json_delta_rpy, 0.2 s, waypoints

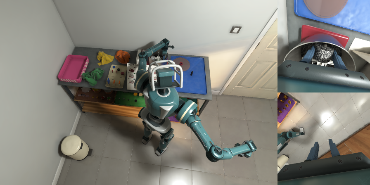R 150 -675 148, 0 0 -100, 10 -99 0, 33. L 583 388 162, 0 0 -100, -82 -57 0, 55. Base. Camera -551 -344 1578, 36 38 -85, 67 -74 -4

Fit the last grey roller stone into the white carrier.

{"right": {"position": {"x": 0.2, "y": -0.4, "z": 0.5}}, "left": {"position": {"x": 0.5, "y": 0.8, "z": -13.7}, "rotation": {"roll": -0.2, "pitch": -0.3, "yaw": -0.4}, "grip": 0.41}, "base": {"forward": 0.0, "left": -0.1, "turn_left": 0.0}}
